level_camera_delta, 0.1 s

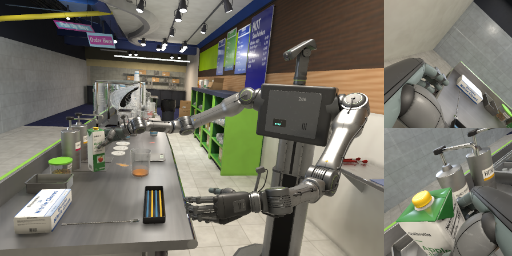R -497 365 1224, -57 56 -60, -73 0 69, 61, tips 17 15 148, 24 94 149, 4 95 149, -15 95 144, -33 90 130. L 54 375 727, -70 24 67, 69 0 72, 105, tips 18 6 148, 25 -117 149, 5 -117 149, -15 -118 145, -32 -114 127. Camera 559, 1 19 98, 100 -6 0

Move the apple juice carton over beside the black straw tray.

R526497479500491501485t504534493i500481497m501489498r500496500l500501500 L501500500t500500500i500499500m500500500r500500500l499496498
